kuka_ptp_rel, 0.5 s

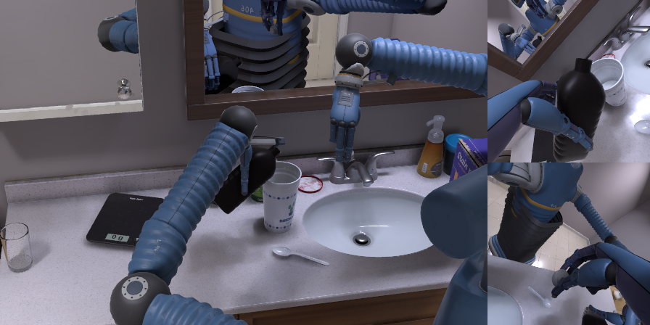R joints -38 109 66 116 146 -86 -63, 485 -342 326, 0 0 -100, -36 93 0, 32, tips 15 18 145, 24 67 143, 7 65 142, -9 36 58. L joints 94 10 -74 90 72 -75 33, 710 -237 208, -5 0 -100, -67 74 3, 81, tips 16 6 144, 23 -90 142, 6 -90 143, -10 -91 137. Torso joints 309. Camera -158 965 1239, 49 -68 -55, -81 -59 2

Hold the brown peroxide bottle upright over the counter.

R: PTP_REL {A1 -3.73, A2 5.05, A3 0.33, A4 -1.91, A5 1.36, A6 0.57, A7 -6.57}
R: GRIP(17.0)
L: PTP_REL {A1 -10.34, A2 7.58, A3 5.79, A4 8.92, A5 4.89, A6 9.34, A7 4.42}
L: GRIP(65.6)
SET_torso({t1 1.5})
